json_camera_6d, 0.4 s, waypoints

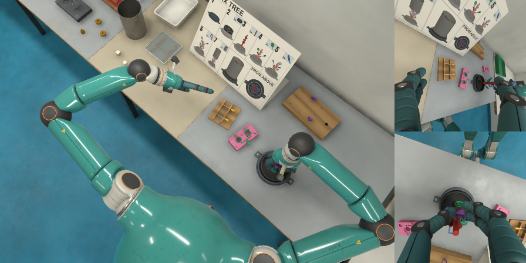R 280 125 1111, -6 38 92, -92 -37 9, 13, tips 0 -16 146, 12 12 146, -12 16 147. L 0 -155 1148, 79 17 59, 56 21 -80, 126, tips 0 73 146, 12 -71 147, -12 -72 147. Base. Camera 1236, -1 -32 -95
{"right": {"position": [0.280, 0.125, 1.111], "rotation": [-0.378, 0.849, -0.369, -0.924, -0.372, 0.091], "gripper": 0.013, "thumb": [0.000, -0.016, 0.146], "index": [0.012, 0.012, 0.146], "middle": [-0.012, 0.016, 0.147]}, "left": {"position": [0.000, -0.155, 1.148], "rotation": [0.260, -0.963, -0.074, 0.558, 0.212, -0.802], "gripper": 0.126, "thumb": [0.000, 0.073, 0.146], "index": [0.012, -0.071, 0.147], "middle": [-0.012, -0.072, 0.147]}, "base": [0.000, 0.000, 0.000]}

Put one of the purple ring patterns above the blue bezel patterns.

{"right": {"position": [0.280, 0.126, 1.112], "rotation": [-0.378, 0.849, -0.369, -0.924, -0.372, 0.092], "gripper": 0.014, "thumb": [0.000, -0.017, 0.146], "index": [0.012, 0.013, 0.146], "middle": [-0.012, 0.017, 0.147]}, "left": {"position": [0.000, -0.154, 1.148], "rotation": [0.260, -0.963, -0.076, 0.558, 0.214, -0.801], "gripper": 0.126, "thumb": [0.000, 0.073, 0.146], "index": [0.012, -0.071, 0.147], "middle": [-0.012, -0.072, 0.147]}, "base": [-0.001, 0.000, 0.000]}
